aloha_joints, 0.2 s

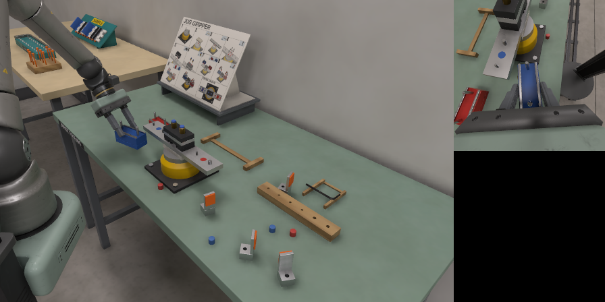R joints -21 36 -28 113 -19 52 130, 445 -127 900, -30 -49 -82, -85 53 0, 46. Torso joints 511. Base. Camera -528 -466 1433, 85 2 -53, 2 -100 0
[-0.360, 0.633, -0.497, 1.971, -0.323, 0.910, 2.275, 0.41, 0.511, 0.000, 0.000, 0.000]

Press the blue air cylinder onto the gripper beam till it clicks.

[-0.351, 0.505, -0.501, 1.961, -0.345, 1.007, 2.148, 0.32, 0.511, 0.000, 0.000, 0.000]
